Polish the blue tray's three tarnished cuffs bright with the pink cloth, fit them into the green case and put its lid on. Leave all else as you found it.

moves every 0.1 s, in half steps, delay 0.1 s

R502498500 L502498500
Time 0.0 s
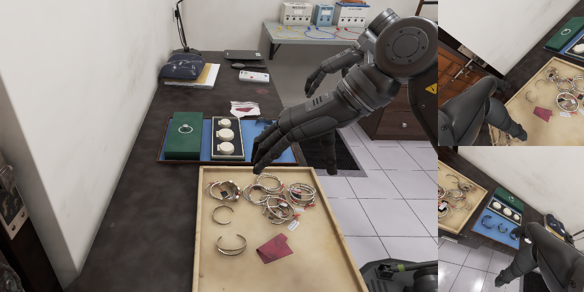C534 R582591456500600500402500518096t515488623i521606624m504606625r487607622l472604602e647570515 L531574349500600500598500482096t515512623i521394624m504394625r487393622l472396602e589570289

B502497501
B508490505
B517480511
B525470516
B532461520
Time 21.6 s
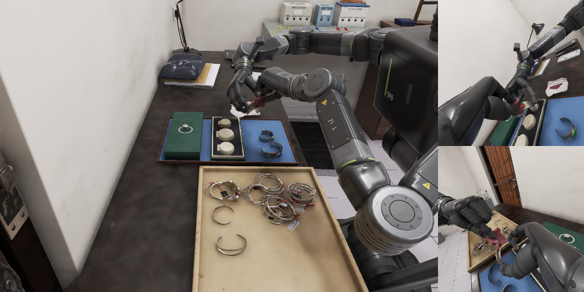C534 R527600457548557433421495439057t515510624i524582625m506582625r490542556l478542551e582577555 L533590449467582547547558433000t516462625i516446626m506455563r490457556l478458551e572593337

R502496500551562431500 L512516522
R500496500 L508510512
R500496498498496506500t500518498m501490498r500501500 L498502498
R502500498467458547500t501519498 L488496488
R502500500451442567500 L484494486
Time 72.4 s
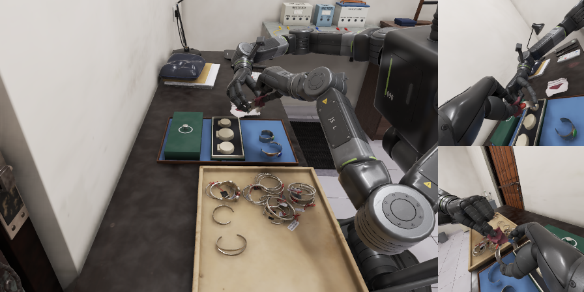C534 R527600458548557433426484434057t515511624i524583626m506583625r490542556l478541551e582577555 L533588448467582547547557433000t515462625i516446626m506455563r490457556l478458551e572592336

R502498498516518480500 L504508510
R502496498533540453500 L506520522
R502494500547556435500 L509524528
R502496500551560431500e486386488 L508520524
R500496500535542453500 L506512514
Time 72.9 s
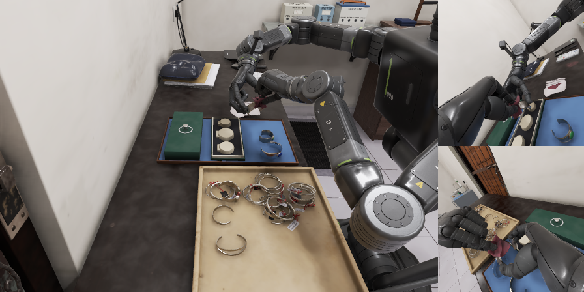C534 R527600458548557433413521455057t515511624i524583626m506583625r490543556l478541551e582566556 L533592452467582547547557433000t515462625i516446626m506455563r490457556l478458551e571595339

R500496498500500502500 L498504500
R502498498469462543500 L492500490
R502498498453442565500 L486498486
R502496500449440571500 L484496486
R504496498447438573500 L480498484
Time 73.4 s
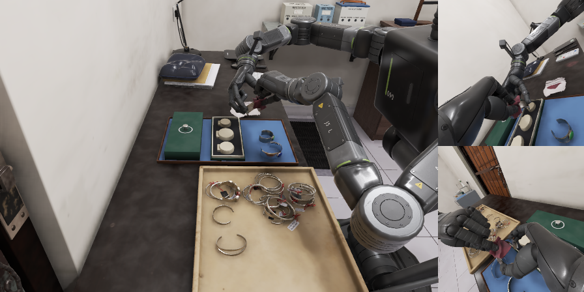C534 R527600458548558434417504444056t515512624i524584626m506584625r490543556l478541551e582567556 L533593452468582547547557433000t516462625i516446626m506455563r490457556l478458551e571596340

R506496498447440571500 L478502484
R504496498478476526500e494554482 L494502494
R504496498516522474500 L508498502
R504494498543554437500 L518496510
R504494500551564429500 L522496514
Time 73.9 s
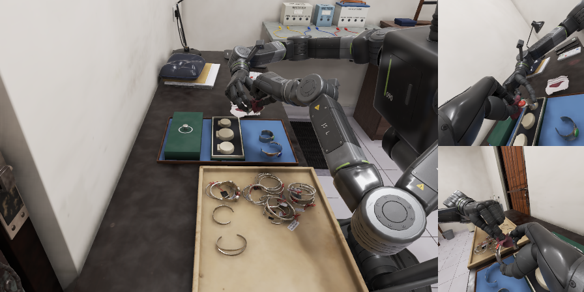C534 R527600457548558434430480431057t514511624i524582626m506583625r490543556l478541551e581583553 L530593450467582547547557433000t515462625i516446626m506455563r490457556l478458551e571595338

R500496498551564427500e494390508 L522502516
R500496498551564427500 L516506514
R500496496531540455500
R502496498498496506500t503520498i499492499m500490499 L500500498
R502496498467458549500 L492498492
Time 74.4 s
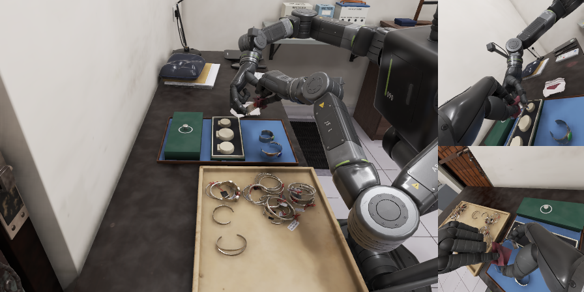C534 R527600457548557433412537469056t512511624i524582626m506583625r490543556l478541551e580560555 L534593453467582547547557433000t515462625i516446626m506455563r490457556l478458551e571597341

R502498500453442567500 L486496488e502484486
R500498500451440571500 L484498486
R504498498449436573500 L480500484
R504496496451442569500 L480504486
R504498496480482522500e498548482 L492502494
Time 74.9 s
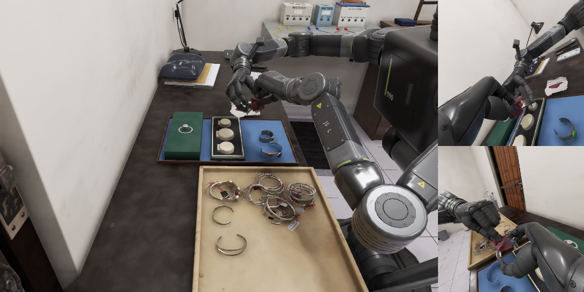C534 R527600458548558434434475429056t513512625i524583625m505584626r490543556l478541551e581579554 L531593450467582547547557433000t515462625i516446626m506455563r490457556l478458551e571594338

R502498498519526470500 L508498502
R506494500545556433500 L518498510
R504494500551562427500 L522498514
R502496498551564429500 L520502514
R500496496551562429500 L516506514
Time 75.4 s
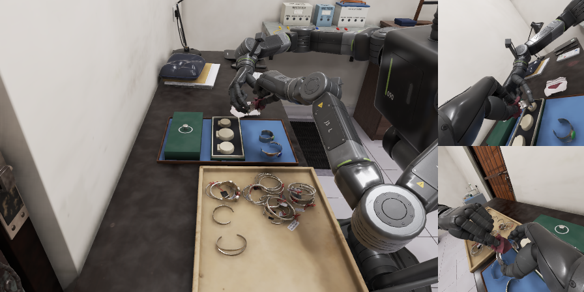C534 R528600458548557434416509447056t512511624i524582625m505583626r490543556l478541551e583575556 L532592452467582547547557433000t515462625i516446626m506455563r490457556l478458551e571595339

R500496498529536461500e486440492 L508504508
R500498498494492510500 L498500498
R502498498465456551500 L490496490
R502498500451442569500 L486496486
R502496500447438573500 L484496484
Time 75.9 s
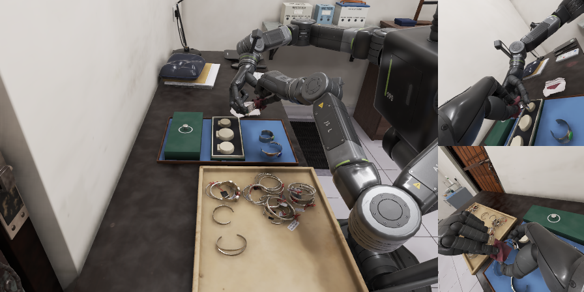C534 R527600457548557434414515451056t514512625i524582625m505583626r490543556l478541551e581569556 L533593452467582547547557433000t516462625i516446626m506455563r490457556l478458551e570596340

R504498498447434575500 L478500484
R504496496455448561500 L482502488
R504498496490490512500e500530488 L496502496
R504496498527534460500 L512498504
R504494500549558431500 L520496510
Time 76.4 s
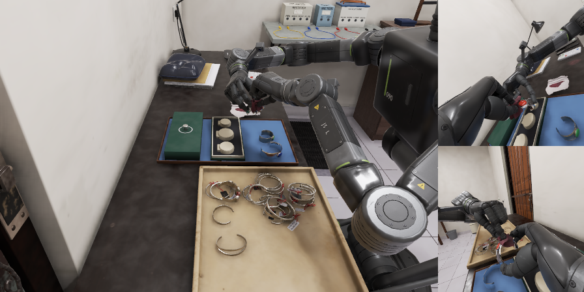C534 R527600457548557434437470429056t514512625i524583625m505583626r490543556l478541551e581588551 L530593450467582547547557433000t515462625i516446626m506455563r490457556l478458551e571594338

R502496500551564427500 L522500514
R500496498551564429500 L518504516
R500496498549562431500 L514506514
R500496498521528470500 L506502506
R502496498488484520500 L498498494
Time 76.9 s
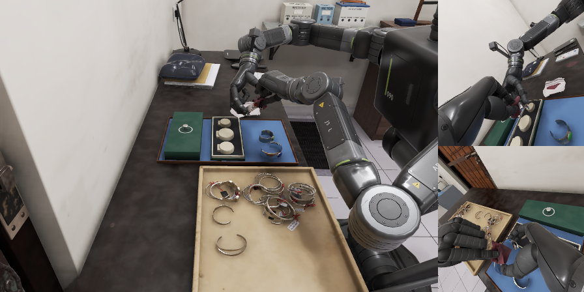C534 R527600458548557433412537469056t512511624i524582625m505583626r490543556l478541551e581568556 L534593453467582547547557433000t515462625i516446626m506455563r490457556l478458551e571596341

R502498498461450559500 L490496488
R502498500451438571500e510586496 L484496486
R502500500447436575500 L482498486
R504498498445434575500 L478502484
R504496496461454553500 L484502490
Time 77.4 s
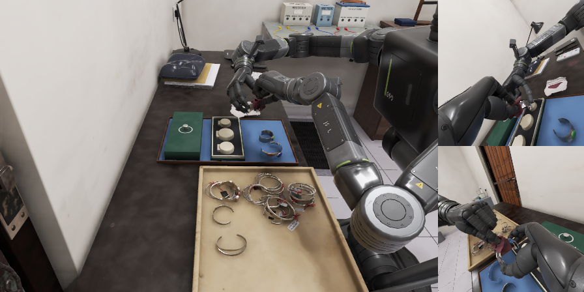C534 R527600458548558434428483433056t513512625i524583625m505584626r490543556l478541551e582580555 L531593451467582547547557433000t516462625i516446626m506455563r490457556l478458551e571595339

R502496496498500500500 L500500498
R504494498525532466500 L510496502
R504494500523530466500 L512496504
R504496500510514486500
hold
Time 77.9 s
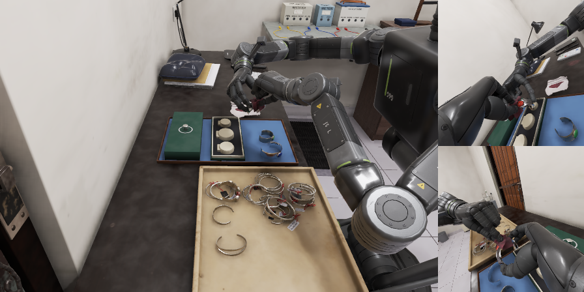C534 R528600458548557433427484434056t513511625i524582625m505583626r490543556l478541551e583583554 L531592450467582547547558433000t515462625i516446626m506455563r490457556l478458551e571595338

L502500500
hold
L506492496
L510476484
R498500494504496504500 L513466466
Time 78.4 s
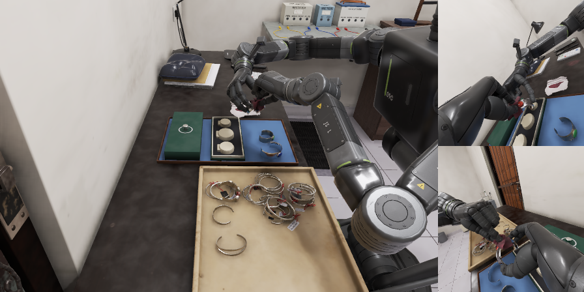C534 R527600458547557433426484434056t513511625i524582625m505583626r490543556l478541551e583583554 L531592450467582547547557433000t515462625i516446626m506455563r490457556l478458551e571595338

R488510488510486514500 L511466438
R480518482516478524500 L508478414e553460421
R476520476519474530500 L504488394e574456405
R478520476519472532500t500519497 L504492386
R478522476521472532500 L504494382
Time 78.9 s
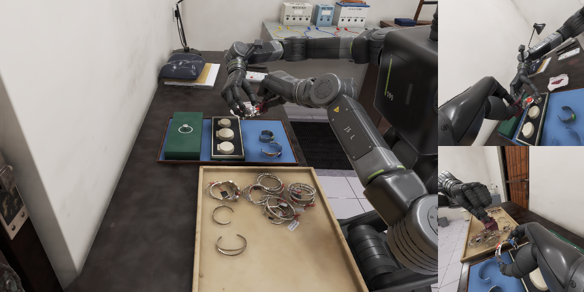C534 R523603455546570445438481424056t514511625i524582625m505583626r490543556l478541551e577582549 L533587433467582547547557433000t515462625i516446626m506455563r490457556l478458551e580587325

R478522478521472532500e457484455 L504494400
R478520478521472532500e459482455 L503496438
R478520480519472530500e463484455 L502498478
R478522480519472530500e467486453
R478522480519474530500 L500498502
